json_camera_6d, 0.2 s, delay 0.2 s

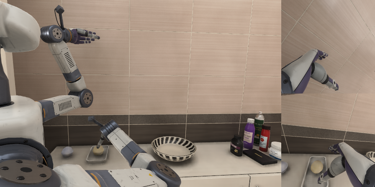R -198 244 884, -46 72 52, 29 -43 85, 96, tips 15 -12 123, 21 106 124, 4 106 125, -13 107 122, -28 104 102. L -235 -300 850, 89 3 45, 40 42 -81, 96, tips 15 12 123, 21 -106 124, 4 -106 125, -13 -107 122, -28 -104 102. Camera 488, 1 -99 -14
{"right": {"position": [-0.198, 0.244, 0.884], "rotation": [-0.841, -0.541, 0.012, 0.291, -0.432, 0.854], "gripper": 0.096, "thumb": [0.015, -0.012, 0.123], "index": [0.021, 0.106, 0.124], "middle": [0.004, 0.106, 0.125], "ring": [-0.013, 0.107, 0.122], "little": [-0.028, 0.104, 0.102]}, "left": {"position": [-0.235, -0.300, 0.850], "rotation": [0.210, -0.907, -0.364, 0.400, 0.420, -0.815], "gripper": 0.096, "thumb": [0.015, 0.012, 0.123], "index": [0.021, -0.106, 0.124], "middle": [0.004, -0.106, 0.125], "ring": [-0.013, -0.107, 0.122], "little": [-0.028, -0.104, 0.102]}}

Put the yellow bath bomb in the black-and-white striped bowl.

{"right": {"position": [-0.205, 0.262, 0.892], "rotation": [-0.839, -0.544, 0.012, 0.293, -0.433, 0.852], "gripper": 0.096, "thumb": [0.015, -0.012, 0.123], "index": [0.021, 0.106, 0.124], "middle": [0.004, 0.106, 0.125], "ring": [-0.013, 0.107, 0.122], "little": [-0.028, 0.104, 0.102]}, "left": {"position": [-0.235, -0.300, 0.849], "rotation": [0.211, -0.907, -0.364, 0.401, 0.420, -0.814], "gripper": 0.096, "thumb": [0.015, 0.012, 0.123], "index": [0.021, -0.106, 0.124], "middle": [0.004, -0.106, 0.125], "ring": [-0.013, -0.107, 0.122], "little": [-0.028, -0.104, 0.102]}}
